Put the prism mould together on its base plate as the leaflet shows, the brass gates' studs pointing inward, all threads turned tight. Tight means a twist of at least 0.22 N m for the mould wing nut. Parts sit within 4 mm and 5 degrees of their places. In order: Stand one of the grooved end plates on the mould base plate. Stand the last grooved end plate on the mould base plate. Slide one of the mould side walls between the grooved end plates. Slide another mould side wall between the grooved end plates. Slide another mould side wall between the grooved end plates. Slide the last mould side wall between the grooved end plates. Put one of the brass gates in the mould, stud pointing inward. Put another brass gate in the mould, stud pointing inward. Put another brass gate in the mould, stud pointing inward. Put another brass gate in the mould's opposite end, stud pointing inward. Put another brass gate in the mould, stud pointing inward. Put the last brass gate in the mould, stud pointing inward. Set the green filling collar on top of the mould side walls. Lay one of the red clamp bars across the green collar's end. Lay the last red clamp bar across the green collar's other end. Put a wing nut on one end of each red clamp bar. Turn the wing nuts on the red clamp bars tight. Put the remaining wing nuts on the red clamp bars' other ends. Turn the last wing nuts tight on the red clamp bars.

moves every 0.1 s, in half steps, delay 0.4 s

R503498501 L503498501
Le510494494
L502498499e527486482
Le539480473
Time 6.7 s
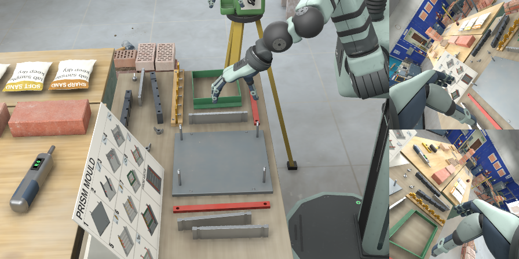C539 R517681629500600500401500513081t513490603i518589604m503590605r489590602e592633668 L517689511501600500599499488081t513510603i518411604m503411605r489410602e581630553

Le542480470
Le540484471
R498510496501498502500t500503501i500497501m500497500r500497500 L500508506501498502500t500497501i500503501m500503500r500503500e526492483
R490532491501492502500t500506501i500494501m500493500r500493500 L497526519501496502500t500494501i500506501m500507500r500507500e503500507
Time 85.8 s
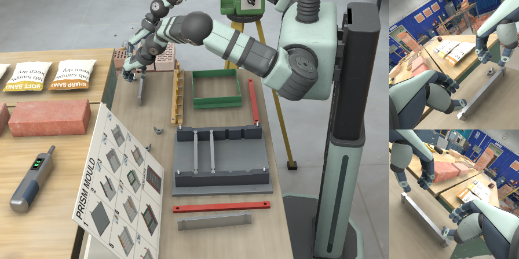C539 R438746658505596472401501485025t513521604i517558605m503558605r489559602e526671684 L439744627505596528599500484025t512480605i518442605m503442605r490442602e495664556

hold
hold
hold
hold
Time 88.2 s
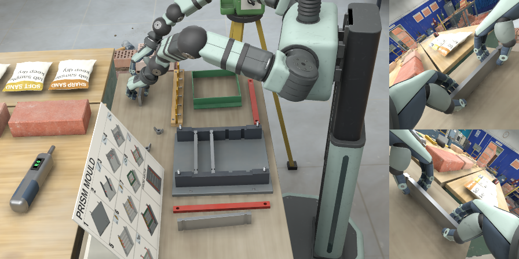C539 R438763657505596472401501486025t513521604i517558605m503558605r489559602e522682684 L439763627505596528598500483025t512480605i518442605m503442605r490442602e492676560

Rt500503500i500495500m500495500r500495500 Lt500495500i500504500m500505500r500505500
Rt500503500i500495500m500495500 Lt500495500i500504500m500505500r500505500
Rt500503500i500494500m500495500r500495500 Lt500495500i500504500m500505500r500505500
Rt500504500m500495500r500495500 Lt500499499i500505500m500505500r500505500
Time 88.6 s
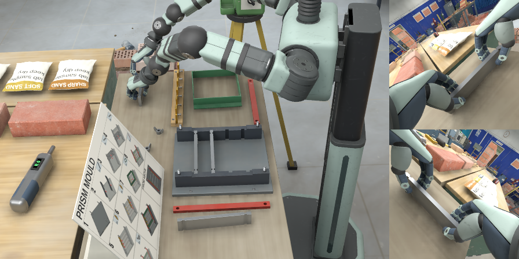C539 R438764657505596473401501486017t513524604i517554605m503554605r489555602e522682684 L439763627505596528598500483017t512474605i518445605m503446605r490446602e492676560

Ri500499499m500495500r500495500 Lt500500499i500501500m500505500r500505500
Rt500503499i500495498m500499499r500495500 Lt501492497i500503499m500501499r500503500
Rt501513495i500490496m501497497r500494500 Lt502480493i499507497m500502498
Rt502522490i499485494m501494496 Lt503472488i499512495m500505497r500504498
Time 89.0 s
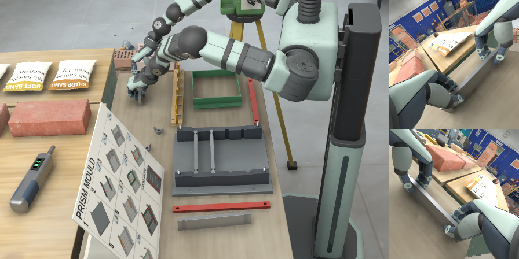C539 R438763657505596473401501486009t513527604i517549606m503548605r489550602e522682684 L440762627505596528598500483008t512470605i518449605m503451605r490452602e492676560

Rt503525489i499483493m501493496r501496498 Lt503472487i499513494m500507496
Rt502523489m500493497r501495498 Lt503474488i500514494r501505498
hold
L501498497
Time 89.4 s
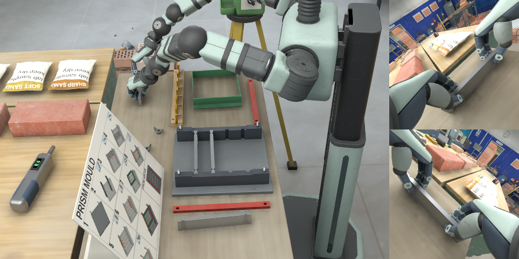C539 R438764657505596473401501486006t513529604i518548605m503547605r489544603e522681684 L440763627505596528598499483005t513469604i517450605m503452605r489454603e492676560

Rr501495498
R502496499 L502496499
R502482499 L502482499
R504464498 L501464497
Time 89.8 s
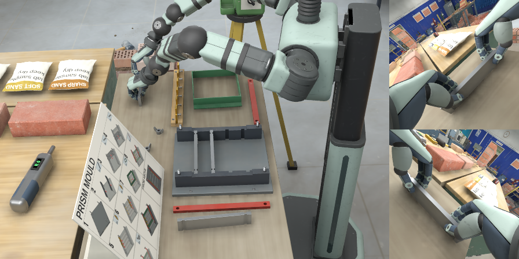C539 R438764657505596473401501486005t514530604i518547606m503546605r489544603e522682684 L439763627505596528598499483004t513468604i518451605m503453605r489455602e492676560

R505438496 L502438495
R509418490500502500500 L507418491500502500500
R519406477500506500500 L512406478500504500500
R529408460501508502500 L520410459501508502500
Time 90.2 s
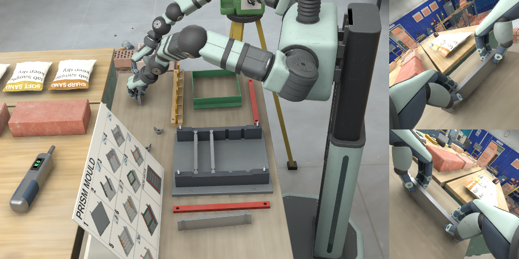C539 R438762657505596473401502486005t514529604i518547606m503546605r490543603e522681684 L439761627506596528598499483004t513468604i518451605m502453605r490455602e492675560

R544432439501512502500 L529432439501512502500
R556458421501516502500e521458494 L537458420501516502500t501474487m501506497r501506497e512466407
R563480412501518502500 L542480412501518502500
R566492408501518502500 L543492409501518502500
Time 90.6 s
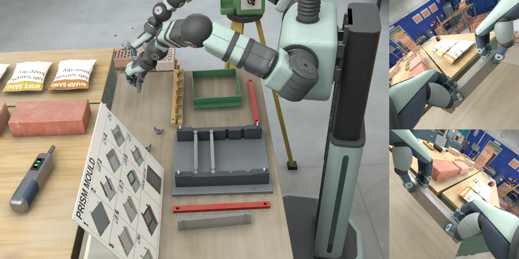C539 R440746655504596472401501489004t514529604i518547606m503546605r490543603e526671684 L441745624506596527598499480004t513468604i518451605m502453605r490455602e495665555

R568498407501518502500 L543498409501518502500
R566498408500520500500 L543498409501518502500
R566498408500520500500t501523490m501495498r501495497 L543498409501518502500
R567498410501518502500 L543498409499518503500
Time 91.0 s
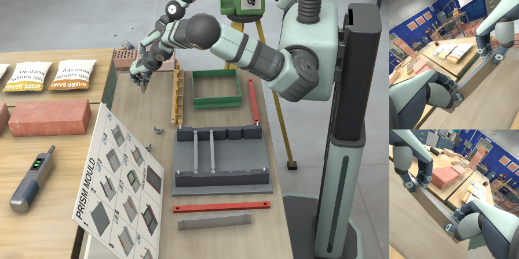C539 R452738638499596473400499500004t514530604i518547606m503546605r490543603e531660683 L449737608508596527595501469004t513468604i518451605m503452605r490455602e498656537

R566498413503518501500 L542498414499518503500
R562500419503518501500 L538498420499518503500
R552500436500514500500 L531500433501514502500
R538498454500510500500 L522498452500508500500
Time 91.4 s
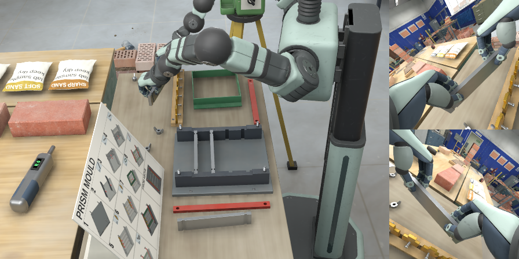C539 R465738618494596473401498514004t514530604i518547606m503546605r490543602e530653672 L458737589510596527590503456004t513468604i518451605m503452605r490454602e504655515

R520498481500506500500 L512498478498504501500t501475488m501507497
L504498494
R503498507
Re494506507
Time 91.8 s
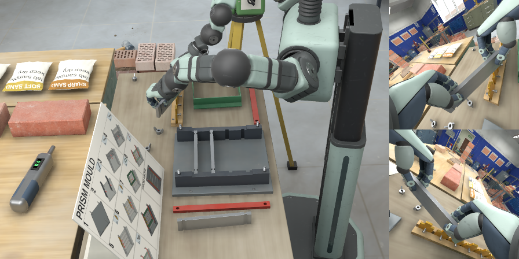C539 R476738602490596475403496525004t515530604i518547606m504546605r490542602e528647653 L466737574512596527584505445004t513468604i518451605m503452605r490454602e513658497

Rt499523490m500495497r500497498
L498498496500498500500
B499500501
B496500509
